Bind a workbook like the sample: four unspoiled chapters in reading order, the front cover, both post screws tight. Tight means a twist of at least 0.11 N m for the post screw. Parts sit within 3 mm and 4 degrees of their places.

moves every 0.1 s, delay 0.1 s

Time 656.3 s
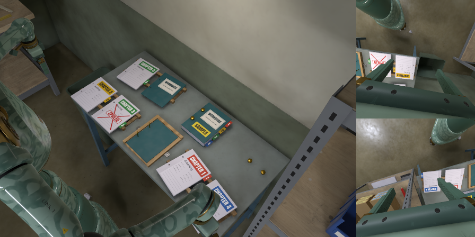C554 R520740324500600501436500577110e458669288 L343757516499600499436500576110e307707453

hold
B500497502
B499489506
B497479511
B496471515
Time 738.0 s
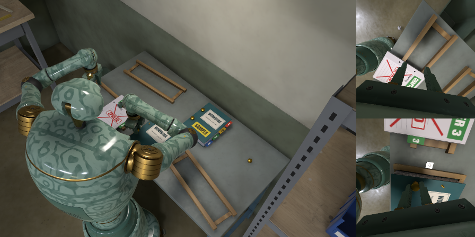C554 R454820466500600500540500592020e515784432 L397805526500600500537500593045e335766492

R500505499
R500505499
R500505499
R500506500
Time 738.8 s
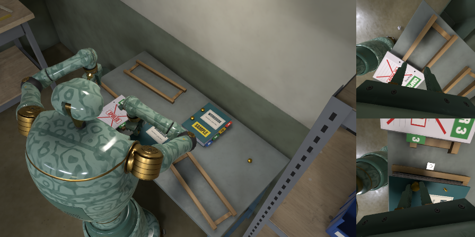C554 R454823466500600500540500592020e514787430 L397805525500600500537500593045e335766492

hold
hold
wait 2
R500500499500522500500
R500500499500543500500
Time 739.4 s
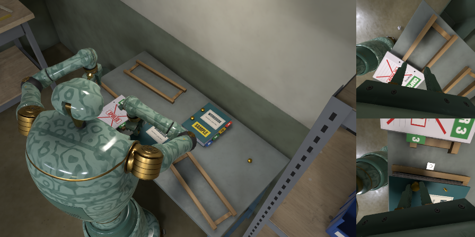C554 R454823466500600500540500592020e515787430 L397805526500600500537500593045e335766492

R500500500500553500500e506489505
R500500500500553500500
R501500500500554500500e505490504
R501500500500554500500
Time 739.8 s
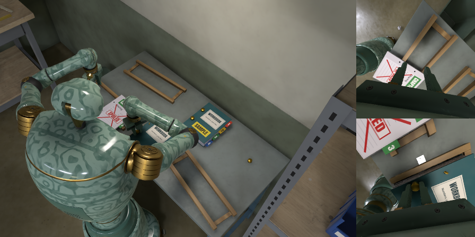C554 R454823466499600500589500545020e517782432 L397805525500600500537500593045e335766492

R501500500500554500500
R501500500500553500500e504491504
R502500500500554499500
R502500500500554499500
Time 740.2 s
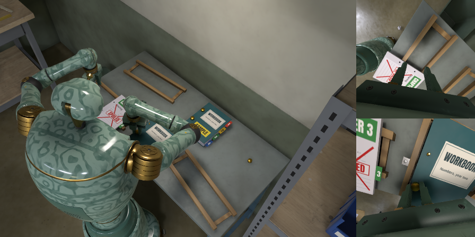C554 R453823466499600500595501470020e519778434 L397805525500600500536500593045e335766492

R502500500500554500500e503490503
R502500500500554500500
R502500500500554499500
R502500500500554499500e503491504
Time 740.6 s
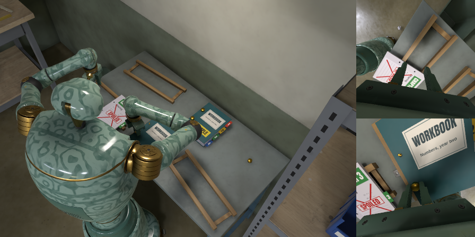C554 R453823466499600500554501416020e520774436 L397805526500600500537500593045e335766492

R502500499500554500500
R502500499500554500500
R502500498500553499500
R502499498500554499500e501491503
